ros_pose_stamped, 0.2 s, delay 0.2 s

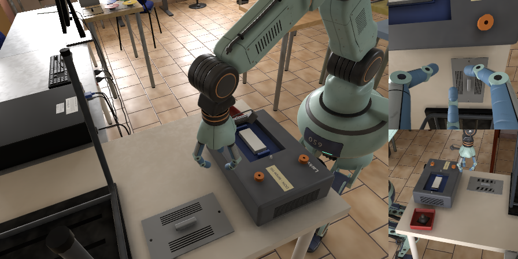R 505 -76 162, -6 -4 -100, 80 59 -8, 48, tips 0 -37 147, 26 15 147, -26 15 147. Base. Camera 825 254 664, -46 -60 -65, -74 67 -9
pose: {position: {x: 0.5045, y: -0.0756, z: 0.1619}, orientation: {x: -0.452, y: -0.891, z: 0.035, w: 0.019}}
gripper: {position: 0.0483}
thumb: {thumb_x: 0.0000, thumb_y: -0.0371, thumb_z: 0.1472}
index: {index_x: 0.0260, index_y: 0.0149, index_z: 0.1471}
middle: {middle_x: -0.0256, middle_y: 0.0147, middle_z: 0.1468}
base: {forward: 0.0000, left: 0.0000, turn_left: 0.000}

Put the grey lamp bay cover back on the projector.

pose: {position: {x: 0.5703, y: -0.0716, z: 0.1621}, orientation: {x: -0.319, y: -0.947, z: 0.016, w: 0.006}}
gripper: {position: 0.0359}
thumb: {thumb_x: 0.0000, thumb_y: -0.0263, thumb_z: 0.1461}
index: {index_x: 0.0197, index_y: 0.0117, index_z: 0.1455}
middle: {middle_x: -0.0206, middle_y: 0.0122, middle_z: 0.1448}
